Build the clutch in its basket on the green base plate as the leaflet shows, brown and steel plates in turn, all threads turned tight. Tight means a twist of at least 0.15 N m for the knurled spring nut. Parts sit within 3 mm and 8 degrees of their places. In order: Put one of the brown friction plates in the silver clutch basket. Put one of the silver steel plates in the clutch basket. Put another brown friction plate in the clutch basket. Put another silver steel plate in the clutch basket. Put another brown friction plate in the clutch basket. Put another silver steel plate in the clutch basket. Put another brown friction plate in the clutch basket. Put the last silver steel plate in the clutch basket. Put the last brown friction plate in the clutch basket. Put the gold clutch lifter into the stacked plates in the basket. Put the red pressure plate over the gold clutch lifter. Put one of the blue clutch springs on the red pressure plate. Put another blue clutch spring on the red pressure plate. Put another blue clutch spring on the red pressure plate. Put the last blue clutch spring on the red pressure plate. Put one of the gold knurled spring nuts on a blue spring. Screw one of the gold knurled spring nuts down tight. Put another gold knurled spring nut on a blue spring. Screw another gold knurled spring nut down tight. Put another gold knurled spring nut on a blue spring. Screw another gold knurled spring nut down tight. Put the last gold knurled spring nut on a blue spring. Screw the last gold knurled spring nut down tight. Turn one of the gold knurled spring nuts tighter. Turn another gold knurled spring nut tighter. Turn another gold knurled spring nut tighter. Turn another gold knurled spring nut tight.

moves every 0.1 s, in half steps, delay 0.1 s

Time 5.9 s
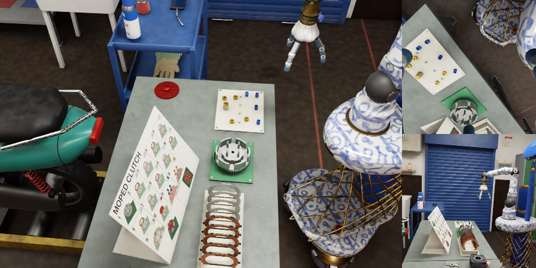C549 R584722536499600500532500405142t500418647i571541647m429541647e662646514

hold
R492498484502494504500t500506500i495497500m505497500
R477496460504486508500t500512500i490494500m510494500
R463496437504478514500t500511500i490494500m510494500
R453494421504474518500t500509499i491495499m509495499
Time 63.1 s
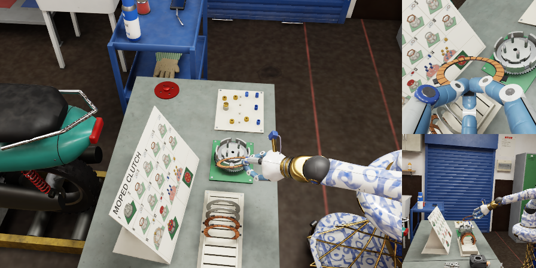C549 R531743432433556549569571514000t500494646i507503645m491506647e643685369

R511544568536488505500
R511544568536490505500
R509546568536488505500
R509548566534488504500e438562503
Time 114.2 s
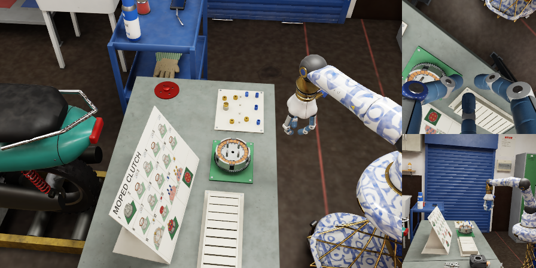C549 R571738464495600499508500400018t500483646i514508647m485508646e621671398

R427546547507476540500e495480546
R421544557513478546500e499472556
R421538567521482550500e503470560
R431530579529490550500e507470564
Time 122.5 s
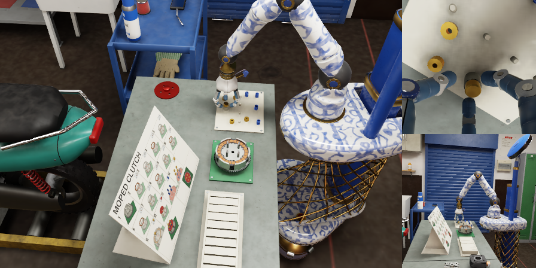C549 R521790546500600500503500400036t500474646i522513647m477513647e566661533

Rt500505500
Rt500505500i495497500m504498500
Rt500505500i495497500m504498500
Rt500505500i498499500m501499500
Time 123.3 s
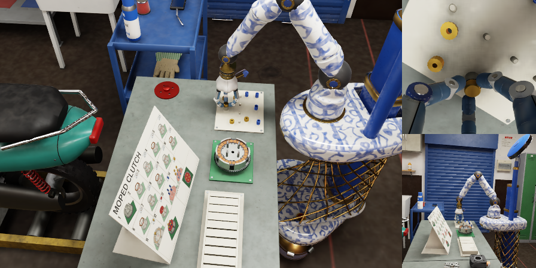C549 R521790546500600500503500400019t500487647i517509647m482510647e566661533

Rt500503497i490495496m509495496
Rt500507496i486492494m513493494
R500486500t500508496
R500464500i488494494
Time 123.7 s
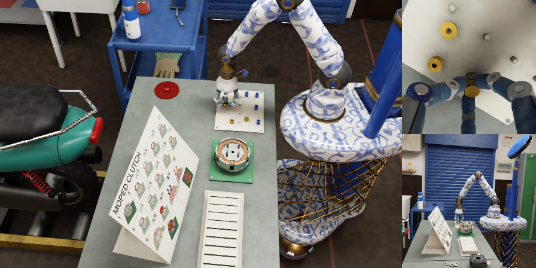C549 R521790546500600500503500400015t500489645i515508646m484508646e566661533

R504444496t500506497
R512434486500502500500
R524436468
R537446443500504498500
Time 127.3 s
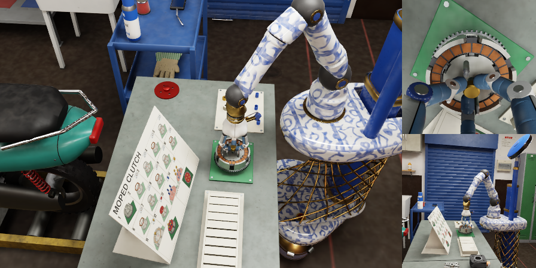C549 R525778477501600498492498400015t500489645i514507645m483508646e574656506

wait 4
R500500500
R498504500
R498508500502500500500
R500512500
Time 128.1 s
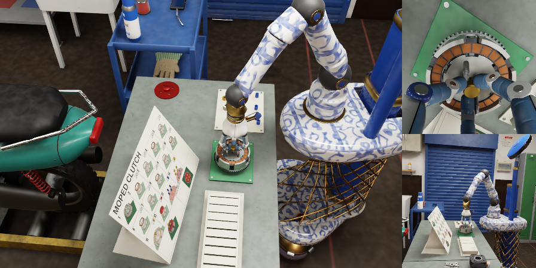C549 R525778478501600498492498400015t500488645i515507646m483508646e574656506

R500498500500500500500
Rt500505498i488496495m513494494
hold
hold
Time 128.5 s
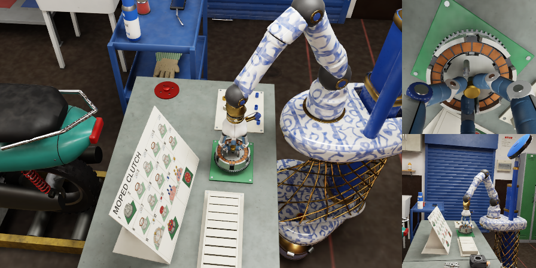C549 R525778478501600499492499400015t500489645i515506646m483508646e574656505

R500500500
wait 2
R500502500
hold
R502504500
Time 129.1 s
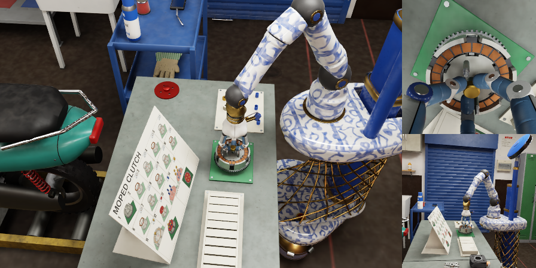C549 R525778477501600499492499400015t500488646i514506646m483507646e574656505

hold
hold
R500502502
hold
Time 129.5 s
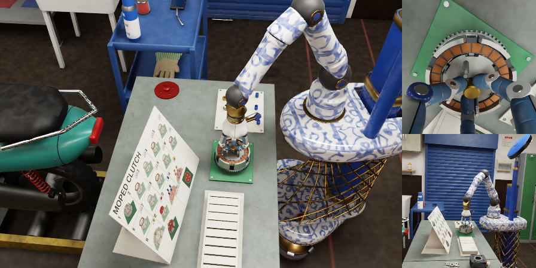C549 R525778477500600499492499400015t500488646i514506646m483507646e574656505

R502500498
Ri487497494
R500498500
R496496502
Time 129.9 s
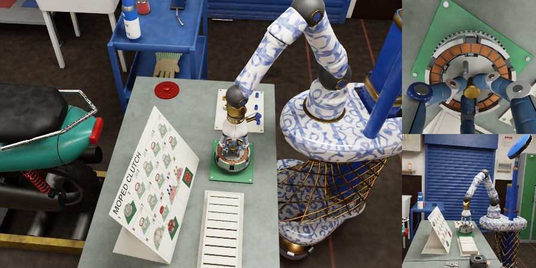C549 R526778477501600499492499400015t500488646i514506646m483507646e574656505

R496500500
hold
R500504500
R500504500
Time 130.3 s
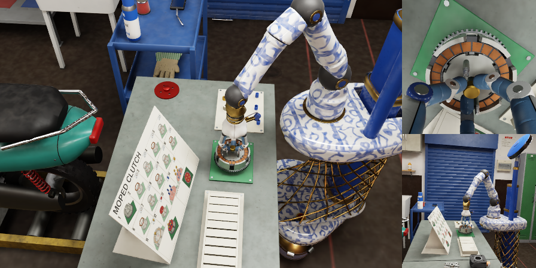C549 R525778477501600499492499400015t500488646i514507646m483507646e573656505

R500504500
R500502500
R502502502
R502504500
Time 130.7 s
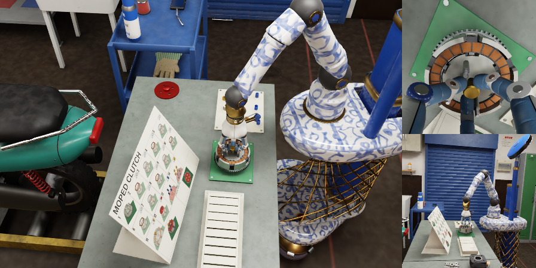C549 R525779477501600499492499400015t500488646i514507646m483507646e573657505

R500504500t499505497i488496494m515496493
R500504500
hold
R500502500
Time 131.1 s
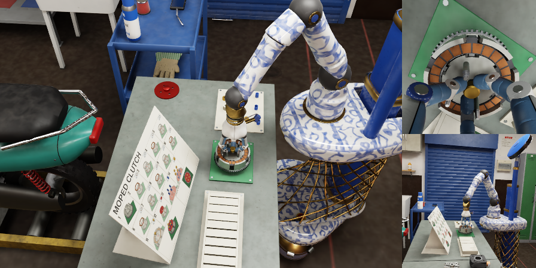C549 R525780477501600499492499400015t500489645i514507646m483507646e572657505

R500504500
hold
R500502500
R500504500
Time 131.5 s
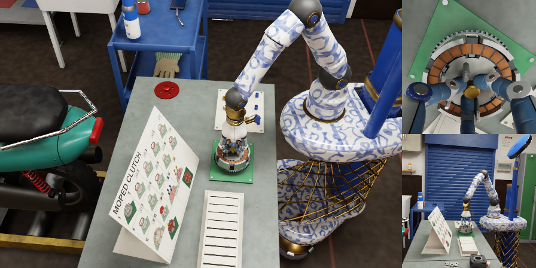C549 R525781477501600499492499400015t500489645i514507646m483507646e572657505

R500504500
R500504500
hold
R500502500
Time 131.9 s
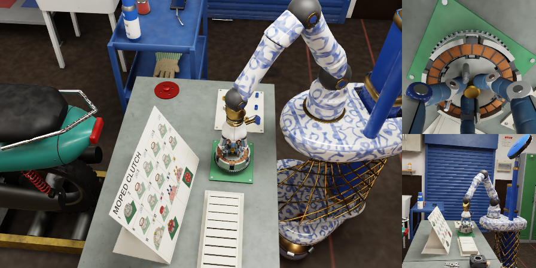C549 R525781477501600499492499400015t500489645i514507646m483507646e571658504

R502504500
R502504500
R502506502
R500506502500500500500
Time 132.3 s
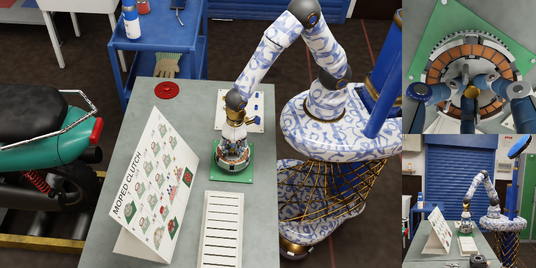C549 R525782477500600499492499400015t500488645i514506646m483507646e571658504

R500504500
R502504500500500502500
R502504500498500502500
hold
R500500500500500500500
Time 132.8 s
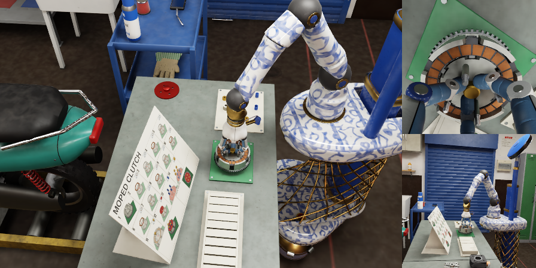C549 R525782477499600498492498400015t500489645i514506645m483507646e572657505

Rt499505498
hold
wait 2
R500498500t499504498i489497495m513496495
Rt500502499i495498498m506498498
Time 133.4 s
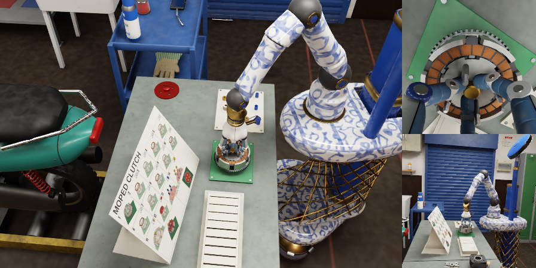C549 R525782477499600498492498400015t500489645i514506645m483507646e572657505

R500496500t500499500i501500500m500500499
R500490500m499500500
R500466500t500498500i501501500m499501500
R496444506t500498500i501501500m499501500
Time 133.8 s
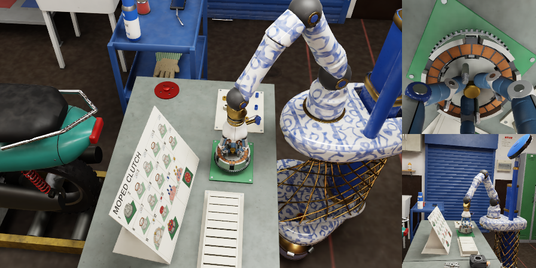C549 R525781477499600498492498400017t500487645i516507646m482508646e572657505

R476448534498500500500t500496500i503502500m497502500
R455466565494502500500t500488500i508506500m492506500
R441484585492512500500t500486501i509507500m492507500
R439496591492526500500m495505501
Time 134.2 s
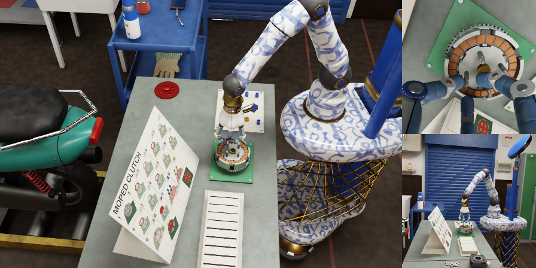C549 R520771484498600496491496400027t500481646i519509646m478510646e577654510

R439504591494540502500t500495501m499502501
R437508591494548502500
R439510589494552504500t500499500i500501501m501500500
R439512589494554504500
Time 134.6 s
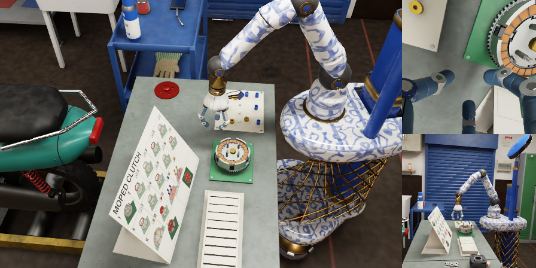C549 R507771503496600491466490407044t500471647i526514646m474515647e571656518

R439512591494554506500
R439512591494552506500
R439514589496552508500
R441516589496554508500
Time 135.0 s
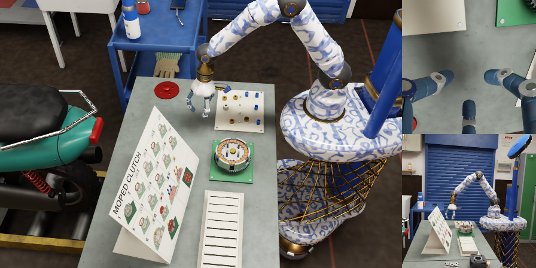C549 R494774522490599489433485427044t500470646i526515647m474515647e564661524

R441516587496554508500
R441516589498552508500
R439518587498552508500
R439520587498554508500
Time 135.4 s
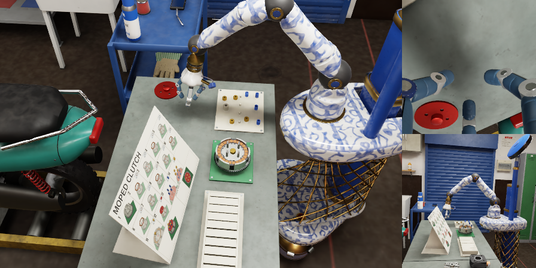C549 R480777541481598492411479458044t500470646i526515647m474515647e556668530

R439520587500554510500
R441518587502552510500
R441520585502552510500
R443522581502552508500
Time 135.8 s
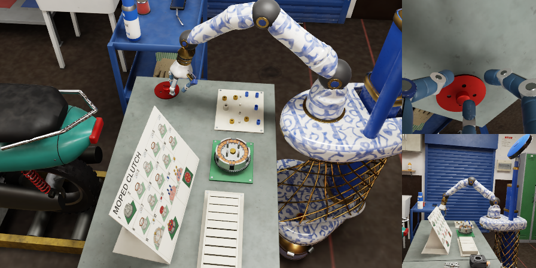C549 R467781560474597499404474495044t500470646i526515647m474515647e548678534

R455524561502546508500
R471524540502534506500
R486516518502518504500
hold
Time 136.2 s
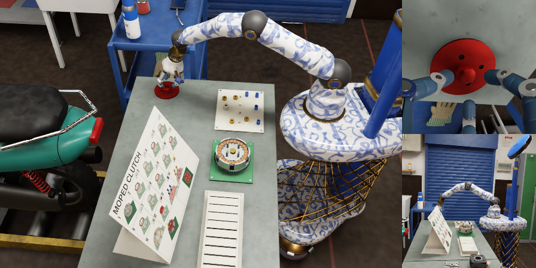C549 R458786574472596509408470526044t500470646i526515647m474515647e541690536

R498500498502502502500
hold
R500500500500500500500
hold
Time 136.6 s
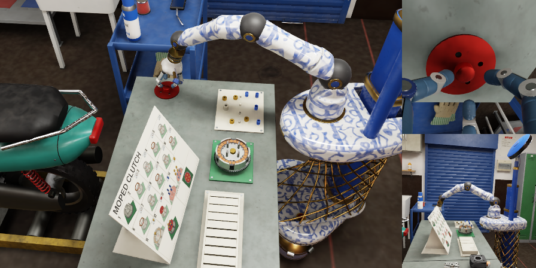C549 R457787574471595510409469529044t500470646i526515647m474515647e540691535

R498500498
R488510488
R478520478500502500500
R478524480
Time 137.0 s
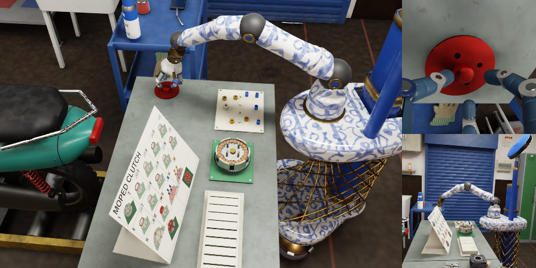C549 R456788573471595510409469529044t500470646i526515647m474515647e540692535

R486522488
R496520496
R500516498
R514510494
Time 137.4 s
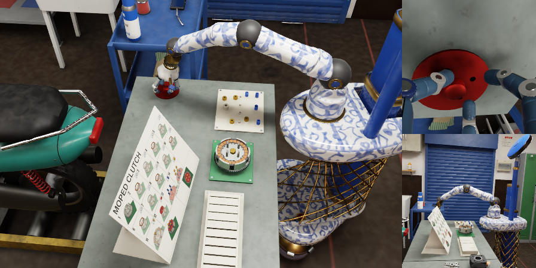C549 R453793570471595511410469530044t500470646i526515647m474515647e537697533

R528506490
R536504487t500496502
R536500487t500495502
R524484494498500496500t500494502
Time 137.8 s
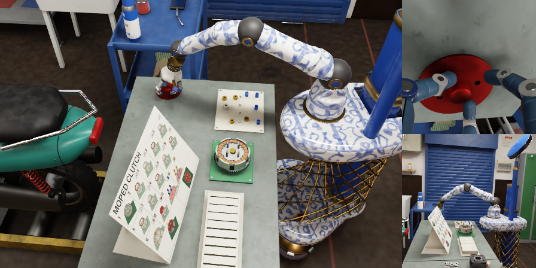C549 R457794569471595511410469530041t500474645i526515647m474516647e539693532

R512468500496500494500t500493502
R506474506496500488500t500498501
R508490510494500482500t500501500
R506500510492500480500t500502499
